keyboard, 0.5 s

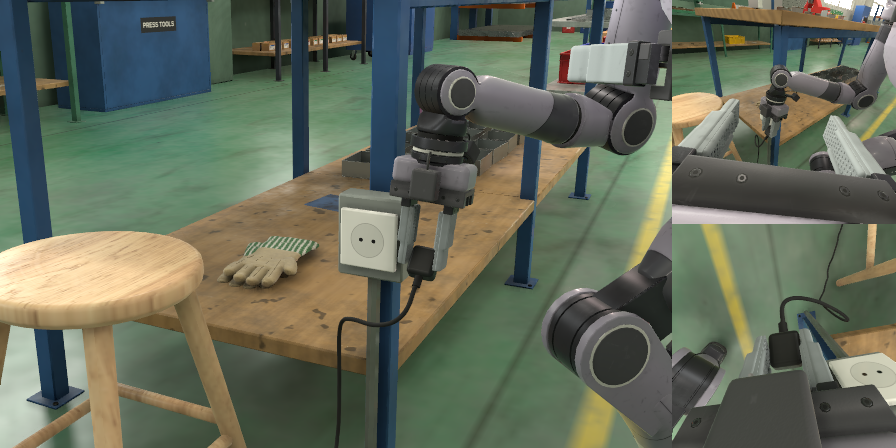R 112 322 913, -11 99 -9, -91 -6 41, 35. L 248 61 642, -34 8 94, 94 11 33, 94. Camera 794, 0 29 96, 100 -1 0

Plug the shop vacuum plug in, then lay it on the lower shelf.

R> d67 f16 w98 k10 e7 j5 x9
